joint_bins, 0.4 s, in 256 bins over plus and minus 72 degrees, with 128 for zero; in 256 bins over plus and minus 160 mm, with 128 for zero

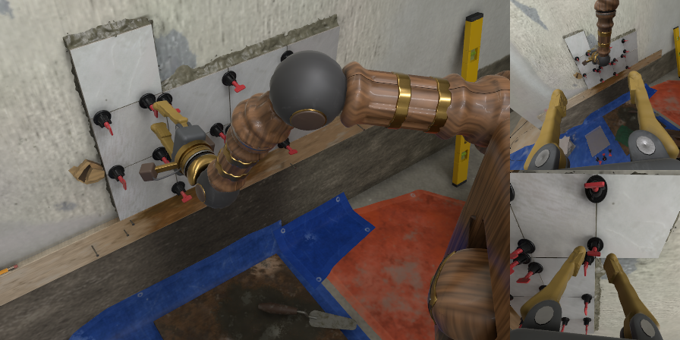R joints 107 -13 -13 86 -122 -66 -84, 636 -374 722, 71 -71 0, -17 -17 97, 32. L joints 131 40 9 136 93 -55 -15, 378 101 795, 40 -92 -7, -92 -39 -7, 100. Torso joints 157. Camera 303 345 1373, 15 -68 -72, -98 -20 0

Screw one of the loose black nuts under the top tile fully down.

124 130 123 118 129 135 99 83 128 128 128 128 128 128 128 255 129
